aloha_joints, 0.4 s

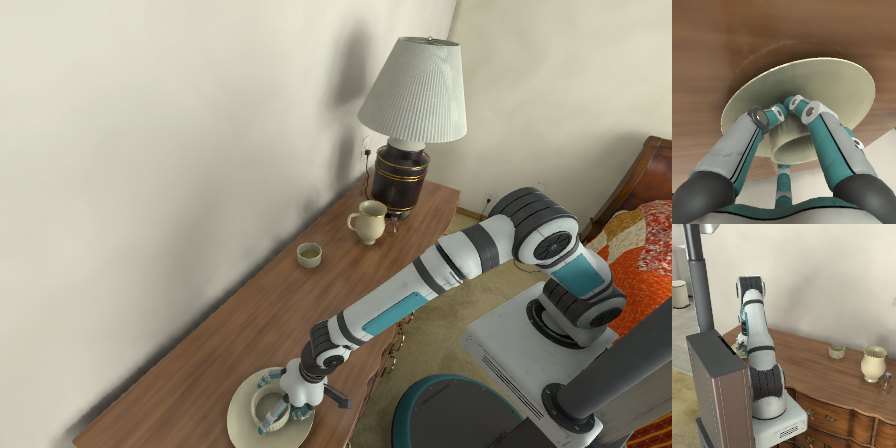R joints -72 43 91 0 26 -1, 264 639 29, 10 31 -95, 28 90 33, 95, tips 0 -9 149, 15 -7 151, 47 64 148, -47 64 148, -18 -6 149. Torso joints 627. Camera -20 740 803, 66 -43 -62, -50 -86 7
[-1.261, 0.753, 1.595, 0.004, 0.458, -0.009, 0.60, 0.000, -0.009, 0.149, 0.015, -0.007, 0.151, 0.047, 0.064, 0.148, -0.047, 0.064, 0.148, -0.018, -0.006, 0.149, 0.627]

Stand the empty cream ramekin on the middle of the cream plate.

[-1.261, 0.759, 1.595, 0.002, 0.451, -0.007, 0.64, 0.000, -0.015, 0.149, 0.022, -0.008, 0.151, 0.049, 0.067, 0.148, -0.049, 0.066, 0.148, -0.025, -0.007, 0.149, 0.627]
